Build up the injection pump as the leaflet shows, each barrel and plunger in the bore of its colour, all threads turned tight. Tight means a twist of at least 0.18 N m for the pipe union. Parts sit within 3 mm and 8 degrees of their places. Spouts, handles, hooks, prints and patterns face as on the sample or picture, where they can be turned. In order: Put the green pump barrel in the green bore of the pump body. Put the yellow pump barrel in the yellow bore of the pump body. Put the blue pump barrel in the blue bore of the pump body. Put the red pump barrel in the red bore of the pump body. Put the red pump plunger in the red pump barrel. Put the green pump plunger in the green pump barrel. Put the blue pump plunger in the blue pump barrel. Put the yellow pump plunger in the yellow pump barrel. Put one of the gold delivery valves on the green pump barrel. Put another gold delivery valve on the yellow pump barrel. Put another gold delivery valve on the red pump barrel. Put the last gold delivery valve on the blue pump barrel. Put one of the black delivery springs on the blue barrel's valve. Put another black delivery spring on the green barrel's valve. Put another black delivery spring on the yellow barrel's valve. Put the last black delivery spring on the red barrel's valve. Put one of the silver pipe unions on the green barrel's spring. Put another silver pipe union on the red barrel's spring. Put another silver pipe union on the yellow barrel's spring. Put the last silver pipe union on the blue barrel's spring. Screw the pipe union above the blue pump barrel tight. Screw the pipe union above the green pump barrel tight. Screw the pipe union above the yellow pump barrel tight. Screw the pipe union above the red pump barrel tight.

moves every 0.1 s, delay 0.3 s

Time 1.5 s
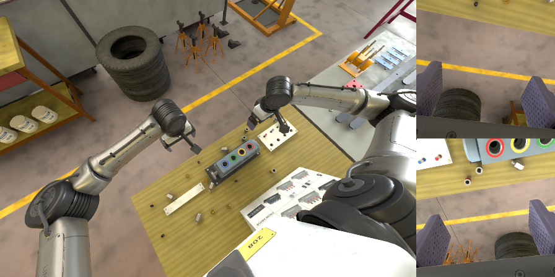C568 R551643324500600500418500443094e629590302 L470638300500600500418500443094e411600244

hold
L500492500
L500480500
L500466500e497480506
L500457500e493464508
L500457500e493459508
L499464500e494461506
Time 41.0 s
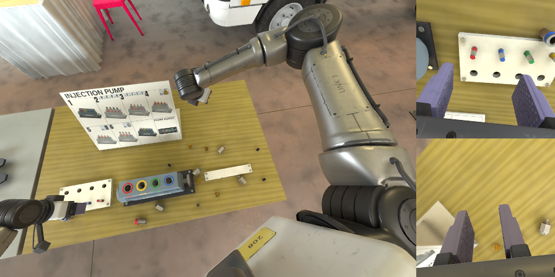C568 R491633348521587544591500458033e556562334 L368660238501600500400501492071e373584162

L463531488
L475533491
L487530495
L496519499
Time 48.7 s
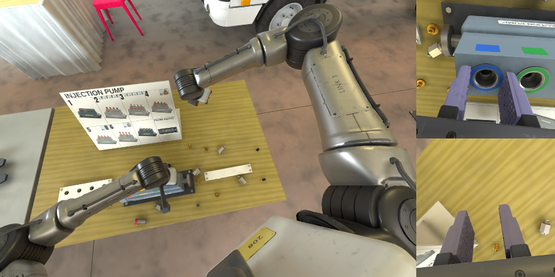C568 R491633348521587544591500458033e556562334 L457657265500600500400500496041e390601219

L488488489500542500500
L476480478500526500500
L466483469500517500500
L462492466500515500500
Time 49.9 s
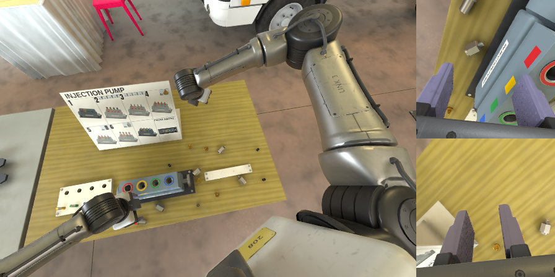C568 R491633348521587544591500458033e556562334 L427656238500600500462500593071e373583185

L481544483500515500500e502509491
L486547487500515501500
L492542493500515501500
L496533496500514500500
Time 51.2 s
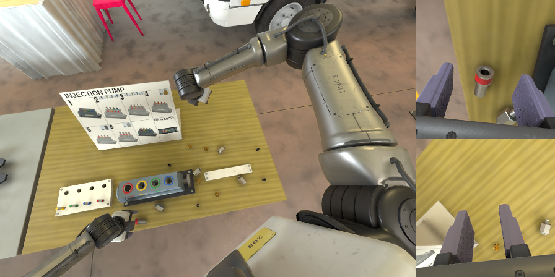C568 R491633348521587544591500458033e556562334 L413687224500600500504500600071e374591172

L499508500500500500460
L500503500500500500460
L500500500500500500461
hold
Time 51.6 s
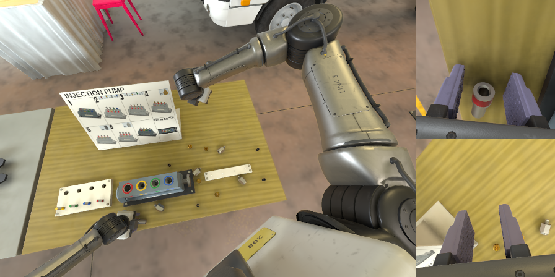C568 R491633348521587544591500458033e556562334 L413696224500600500504500600044e375595175

hold
hold
L500493500
L500486500500501501500
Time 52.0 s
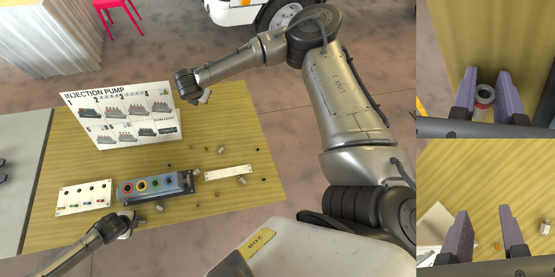C568 R491633348521587544591500458033e556562334 L413696224500600500504500600023e376596176

L499479500501505506500
L498476501501509512500
L498474502502511515500e497489504
L497474503503511516500
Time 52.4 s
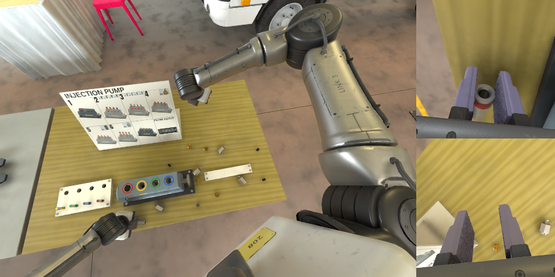C568 R491633348521587544591500458033e556562334 L412693224499600500505500600023e375594175

L497474504503511516500
L498475504503511515500
L498474506504511515500e500499500
L498474507505511515500e501503496
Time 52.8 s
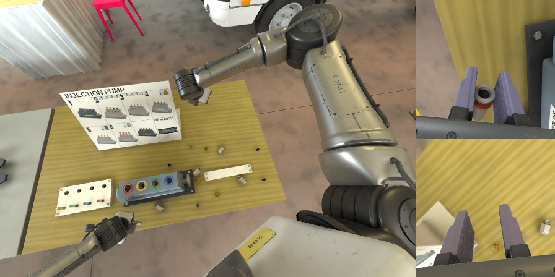C568 R491633348521587544591500458033e556562334 L411682225478597505521499598023e374591175

L499474507506511515500e501503498
L499475508506511515500
L499475510507511515500
L499475512507511514500
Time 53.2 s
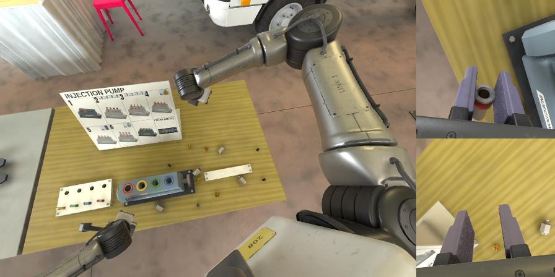C568 R491633348521587544591500458033e556562334 L411672227460590516536500593023e374590175

L501475513508511514500e500501503
L501475513508511514500e501505498
L501477514509511513500e501504498
L501477516509511513500e501505498
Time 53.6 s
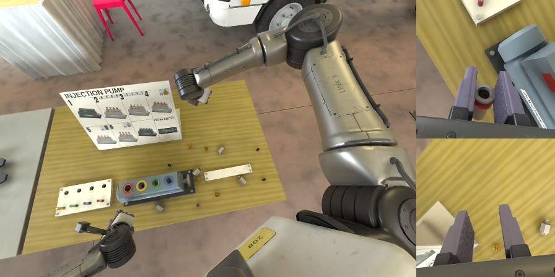C568 R491633348521587544591500458033e556562334 L410661232446578532550500586023e374589177

L502478519510511512500e502506499
L503480520510512512500e501504500
L504481521511512512500e501502504
L504483522512511511500e501504504
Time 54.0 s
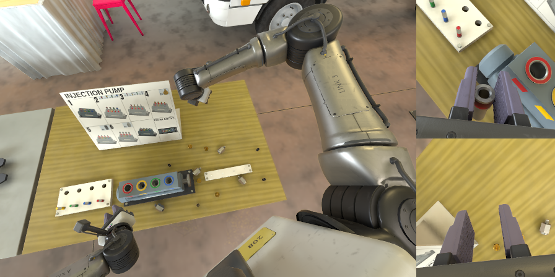C568 R491633348521587544591500458033e556562334 L411651238439562550563500577023e374591176

L504485524512511510500e502507501
L505488525512511510500e502508503
L505491525513512510500e502505508
L505495525513512509500
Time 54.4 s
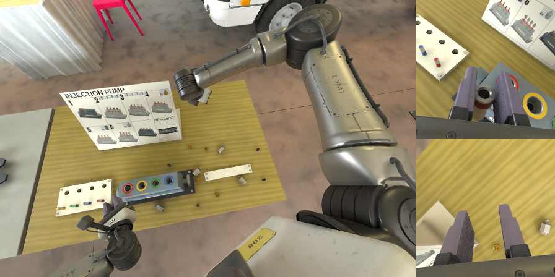C568 R491633348521587544591500458033e556562334 L412645245440545566574500568023e375593177

L504500521513511509500
L504503515513510508500
L503504507508507505500
hold
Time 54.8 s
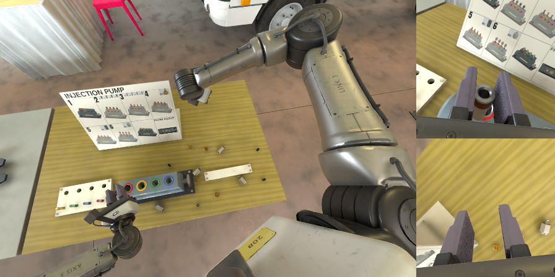C568 R491633348521587544591500458033e556562334 L414641257448521583585500553023e375595180

hold
L499499500
hold
hold
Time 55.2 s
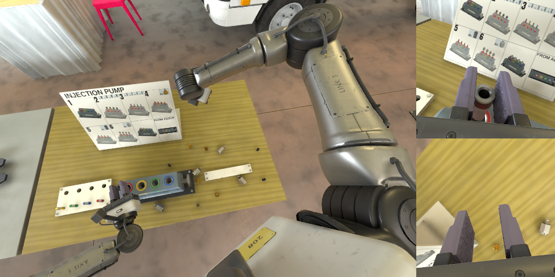C568 R491633348521587544591500458033e556562334 L415642260454510588589500546023e376597181

L500504500
L500508501
L500510501
L500510500e503508497
L500514500e504513492
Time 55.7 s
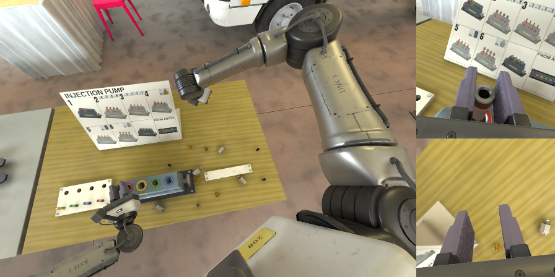C568 R491633348521587544591500458033e556562334 L415643260454510588589500546023e376597181

L500517499
L500517500
L500514500
L500509501
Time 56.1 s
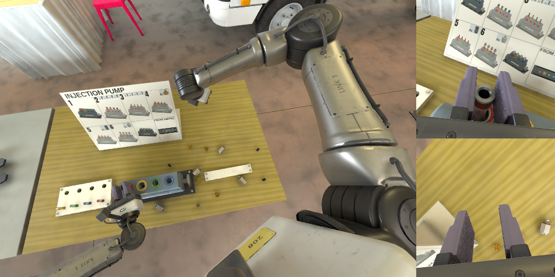C568 R491633348521587544591500458033e556562334 L415647260454510588589500546023e378601180

hold
L500500500
hold
L500500500501500500510
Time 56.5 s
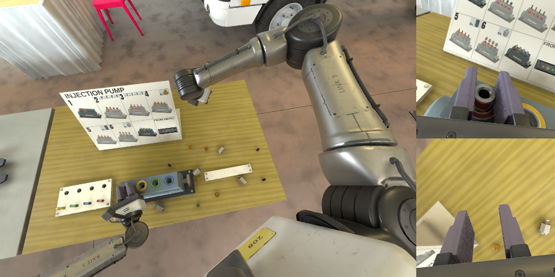C568 R491633348521587544591500458033e556562334 L415653260454510588589500546023e379605181

hold
hold
hold
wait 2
L501498498500500500526
